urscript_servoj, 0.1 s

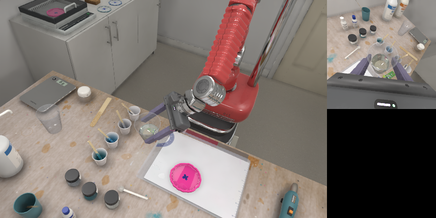R joints -3 17 109 -55 48 -94, 606 -139 178, 31 -60 -74, -76 -62 19, 76. Camera 1065 101 843, -64 -26 -73, -44 89 7
servoj([-0.0500, 0.2998, 1.9108, -0.9655, 0.8464, -1.6342])
rq_move(103)

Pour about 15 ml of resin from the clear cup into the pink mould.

servoj([-0.1437, 0.2938, 1.9225, -0.9108, 0.9092, -1.6537])
rq_move(110)
